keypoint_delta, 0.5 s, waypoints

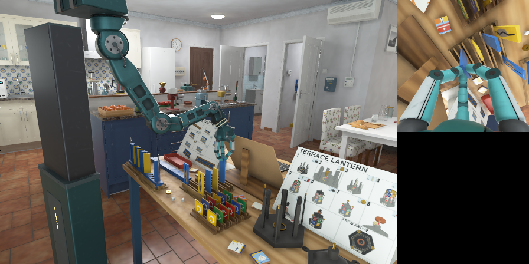R 129 407 1085, 0 100 0, -91 0 41, 3, tips 0 -7 152, 13 8 153, -6 4 152. Base. Camera 589, 0 25 97, 100 -2 0

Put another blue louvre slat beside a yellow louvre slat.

R315498562498500505503500488t500508495i487493493m510494493 B500500500
